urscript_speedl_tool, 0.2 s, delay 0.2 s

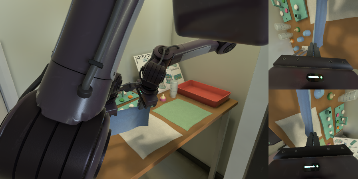R 23 377 657, -20 87 46, -35 -50 79, 2. L -120 376 594, -19 87 46, 34 50 -80, 2. Base. Camera 556, -1 41 91, 100 1 0

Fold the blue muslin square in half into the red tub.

speedl(in_tool([0.000, 0.000, 0.000, 0.00, 0.00, 0.00]), a=5) # right
rq_move(255) # right
speedl(in_tool([0.000, 0.000, 0.000, 0.00, 0.00, 0.00]), a=5) # left
rq_move(255) # left
set_base([0.049, 0.045, -0.50])
